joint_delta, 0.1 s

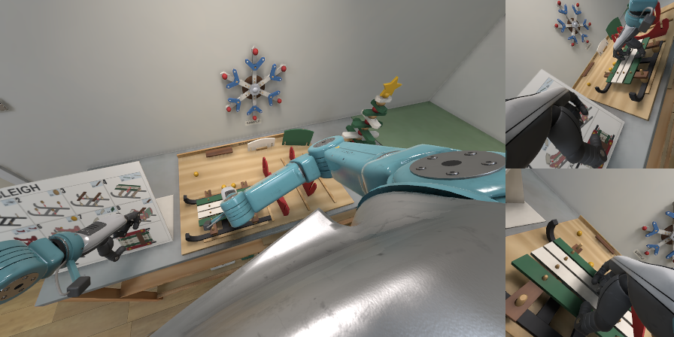R joints 48 34 -93 116 8 -93 106, 369 -132 66, 0 1 -100, 95 -32 0, 23, tips 15 20 106, 17 73 106, 6 43 74. L joints 62 58 -83 122 50 -48 27, 397 157 167, 0 -1 -100, -70 71 0, 27, tips 16 -18 107, 16 -76 108, 6 -43 74. Torso joints 424. Base. Head -35 52. Camera 94 -43 654, 51 -35 -79, -57 -82 0

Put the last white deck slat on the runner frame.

R495496494485494509502505t502496502i499504503m500500500 L502499500497504500498500t500500501i499500500m500500500 T499 B500500500
